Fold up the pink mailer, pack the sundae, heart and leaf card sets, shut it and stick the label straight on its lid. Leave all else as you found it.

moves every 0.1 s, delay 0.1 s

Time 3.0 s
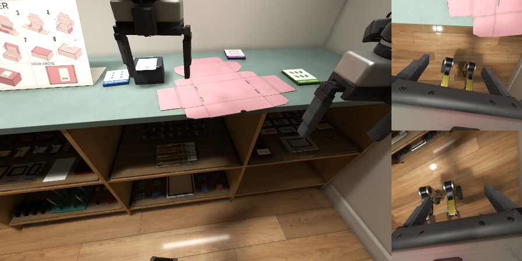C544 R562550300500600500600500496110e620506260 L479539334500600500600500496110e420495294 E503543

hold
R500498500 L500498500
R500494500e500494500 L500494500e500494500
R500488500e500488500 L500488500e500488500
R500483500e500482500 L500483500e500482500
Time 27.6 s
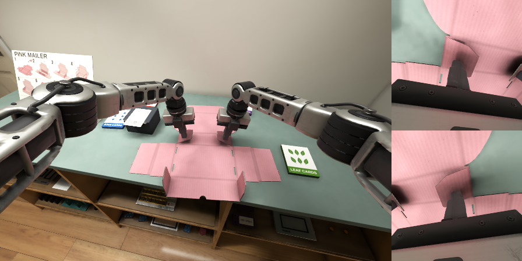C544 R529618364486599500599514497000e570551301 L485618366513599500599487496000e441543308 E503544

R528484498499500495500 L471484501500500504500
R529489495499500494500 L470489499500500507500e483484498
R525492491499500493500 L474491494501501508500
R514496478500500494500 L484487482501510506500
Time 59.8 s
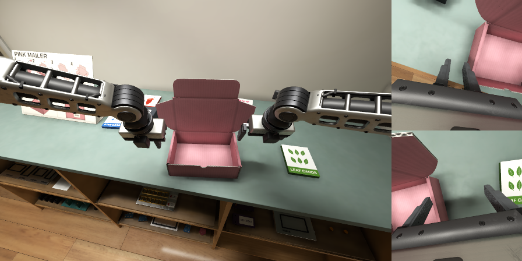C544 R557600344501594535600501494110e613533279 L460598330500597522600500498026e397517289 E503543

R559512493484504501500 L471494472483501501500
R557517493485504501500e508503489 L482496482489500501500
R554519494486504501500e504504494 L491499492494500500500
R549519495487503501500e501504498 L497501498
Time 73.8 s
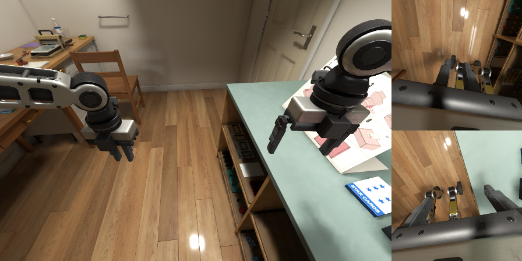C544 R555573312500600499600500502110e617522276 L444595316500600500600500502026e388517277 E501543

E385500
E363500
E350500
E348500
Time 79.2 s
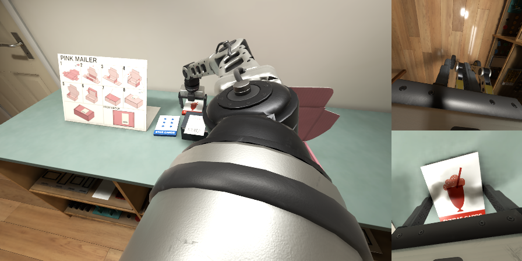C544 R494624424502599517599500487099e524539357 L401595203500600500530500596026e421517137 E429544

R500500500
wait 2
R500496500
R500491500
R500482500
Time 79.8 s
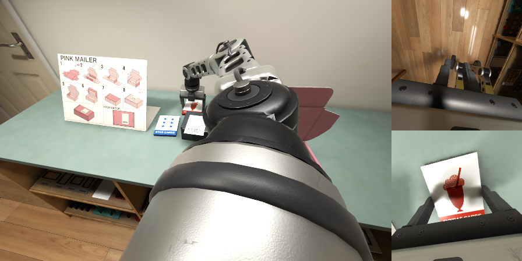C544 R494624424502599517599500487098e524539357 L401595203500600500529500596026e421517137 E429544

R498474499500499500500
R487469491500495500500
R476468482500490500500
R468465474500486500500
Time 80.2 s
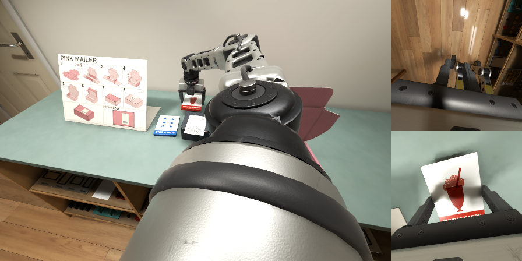C544 R491614422502599517599500490098e529535357 L401595203500600500529500596026e421517137 E429544

R465463468500484500500
R465463462500483500500
R468465456499482500500
R472469451499482500500
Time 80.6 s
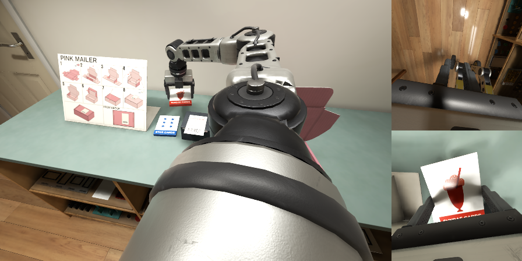C544 R476596406497598518599500516098e537532355 L401595203500600500529500596026e421517137 E429544

R475472448499483500500
R477474446499483500500
R477475445499483500500
R478475444499483500500
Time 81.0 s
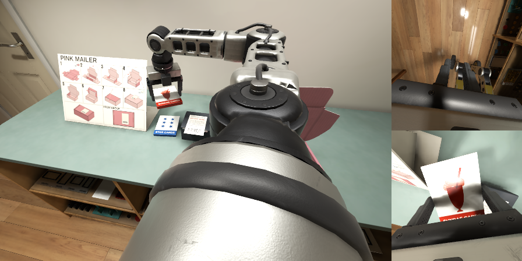C544 R466584384493598517591500541098e539531354 L401595203500600500529500596026e421517137 E429544

R478475444499483500500
R477475444499483500500
R477475444499482500500
R477475443499483500500
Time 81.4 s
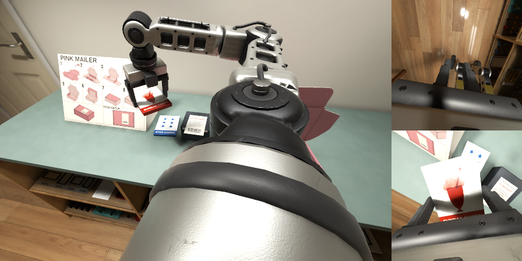C544 R458574363489598515580500560098e535531355 L401595203500600500529500596026e421517137 E429544

R477475444499483500500e466493507 Le500500501
R478475444499483499500e461488505
R478474444499483499500
R478475444499483500500
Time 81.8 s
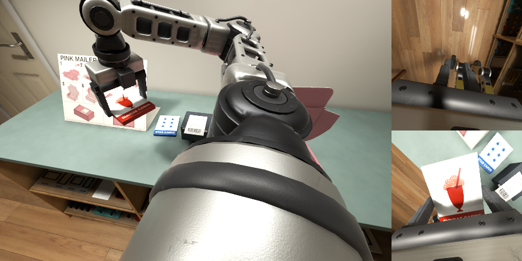C544 R448562336486598511560499580097e517527358 L401595203500600500529500596026e421517137 E429544

R478475445499482500500
R479475447499483500500
R481477451499485500500
R486483464500489500500
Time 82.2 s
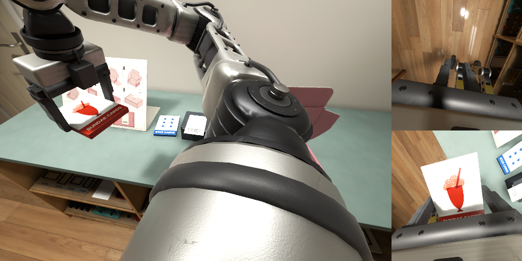C544 R441552315484598507541500591097e501522356 L401595203500600500529500596026e421517137 E429544

R491490477500493500500
R496495489
hold
hold
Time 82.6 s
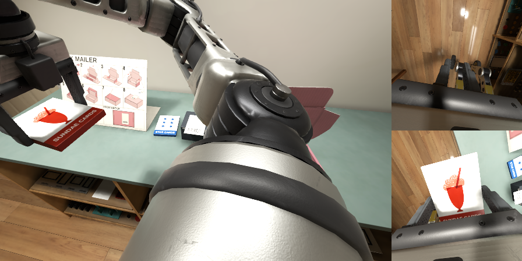C544 R437547303484598505530500595097e490518352 L401595203500600500530500596026e421517137 E429544

hold
B497500497
B491500489
B482500477
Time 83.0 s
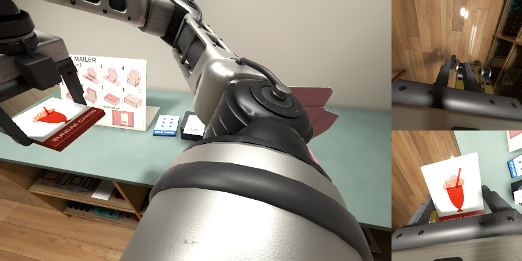C544 R437547304484599505530500595097e489518352 L401595203500600500530500596026e421517137 E429544

B472501464
R502499501 L501499501 B462502453
B454502444
R502499500 B449503436
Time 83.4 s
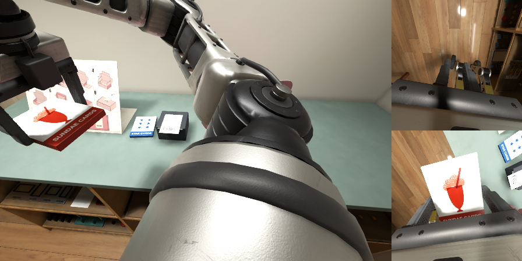C544 R437547304484599505530500595097e485518352 L401595203500600500530500596026e421517136 E429544

B444504430
L500500500 B441504425
B439504423
B438504422
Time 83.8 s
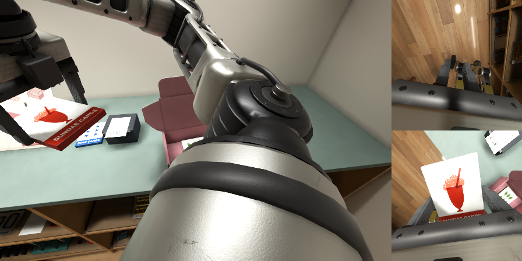C544 R437547304483598505530500595097e483518352 L401595203500600500530500596026e420517136 E429544

R500500500 L500500500 B440505424
B443504428
B448503434
B453503441
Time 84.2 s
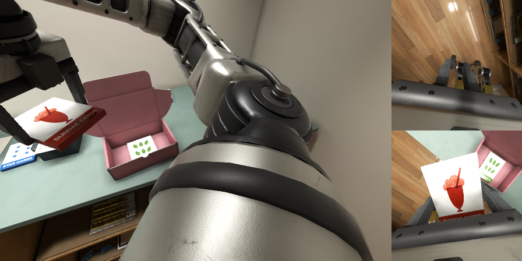C544 R437547304483598505530500595097e484518353 L401595203500600500529500596026e420517136 E429544

B461502450
B469501461
R498500499 L499501499 B479501473
B488500485
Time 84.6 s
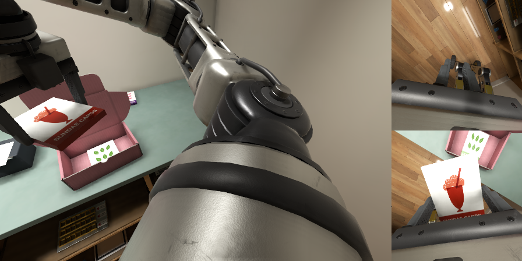C544 R437547304483598505530500595097e490518352 L401595203500600500529500596026e421517138 E429544

R498500499 L499501498 B497500492
R498500500 B504500488
B510500476
L499500501 B515499462
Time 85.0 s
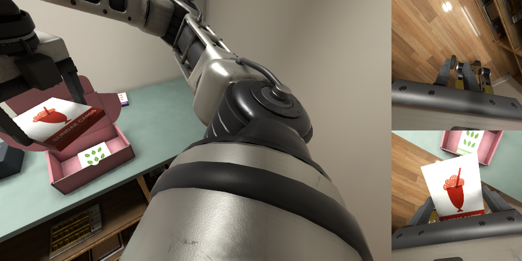C544 R436547304483598505530500595097e490518352 L401595203500600501529499596026e421517138 E429544

L500500502 B520499449
R500500501 L500500502 B523499439
R500500501 B526498432
R501500501 B527498427
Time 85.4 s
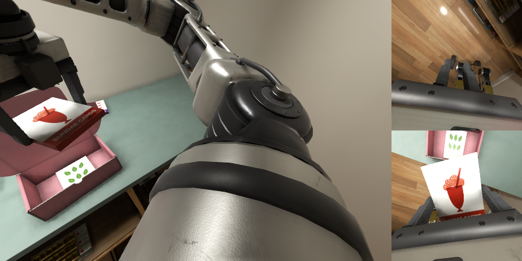C544 R437547304483598505530500595097e488518351 L401595203500600501530499596026e425517135 E429544

B528498425
B528498426
L500500500 B527498429
B525498435
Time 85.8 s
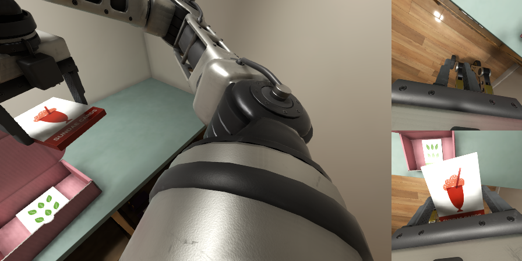C544 R437547304483598505530500595097e490518352 L401595203500600500530500596026e421517138 E429544

B522499443
B518499454
B513500466
R500500499 L501500499 B507500480
